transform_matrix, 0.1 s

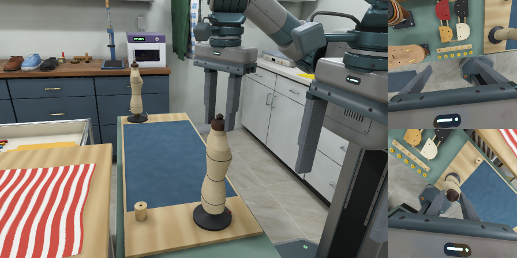R 532 62 288, 0 0 -100, 51 -86 0, 46. L 474 352 298, 0 0 -100, 0 -100 0, 128. Base. Camera 741 579 509, -25 -88 -40, -96 26 3
right matrix: 0.861 0.509 -0.004 0.532 0.509 -0.861 -0.001 0.062 -0.004 -0.001 -1.000 0.288; gripper: 0.046
left matrix: 1.000 0.001 -0.002 0.474 0.001 -1.000 0.000 0.352 -0.002 0.000 -1.000 0.298; gripper: 0.128
base: 0.000 0.000 0.000

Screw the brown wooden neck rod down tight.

right matrix: 0.861 0.509 -0.003 0.531 0.509 -0.861 -0.002 0.062 -0.004 0.000 -1.000 0.288; gripper: 0.069
left matrix: 1.000 0.001 -0.002 0.474 0.001 -1.000 0.001 0.352 -0.002 -0.001 -1.000 0.298
